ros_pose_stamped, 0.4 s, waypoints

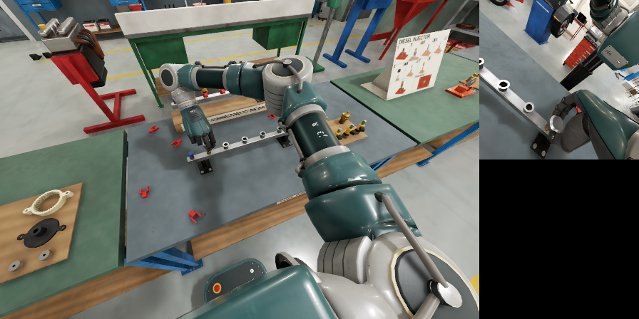R 527 -67 126, 0 -2 -100, -99 -14 0, 26, tips 15 23 124, 24 64 126, 7 64 125, -10 43 56, -22 42 51. Base. Camera 123 -30 552, 55 -22 -80, -37 -93 0
pose: {position: {x: 0.5269, y: -0.0674, z: 0.1256}, orientation: {x: 0.755, y: -0.656, z: 0.006, w: 0.008}}
gripper: {position: 0.0264}
thumb: {thumb_x: 0.0148, thumb_y: 0.0228, thumb_z: 0.1243}
index: {index_x: 0.0245, index_y: 0.0639, index_z: 0.1257}
middle: {middle_x: 0.0068, middle_y: 0.0644, middle_z: 0.1252}
ring: {ring_x: -0.0103, ring_y: 0.0432, ring_z: 0.0560}
little: {little_x: -0.0219, little_y: 0.0420, little_z: 0.0510}
base: {forward: 0.0000, left: 0.0000, turn_left: 0.000}

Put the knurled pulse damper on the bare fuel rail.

pose: {position: {x: 0.5255, y: -0.0641, z: 0.1116}, orientation: {x: 0.755, y: -0.656, z: 0.012, w: 0.013}}
gripper: {position: 0.0116}
thumb: {thumb_x: 0.0162, thumb_y: 0.0434, thumb_z: 0.1192}
index: {index_x: 0.0224, index_y: 0.0528, index_z: 0.1225}
middle: {middle_x: 0.0064, middle_y: 0.0560, middle_z: 0.1220}
ring: {ring_x: -0.0105, ring_y: 0.0436, ring_z: 0.0558}
little: {little_x: -0.0212, little_y: 0.0411, little_z: 0.0518}
base: {forward: -0.0006, left: -0.0006, turn_left: 0.000}
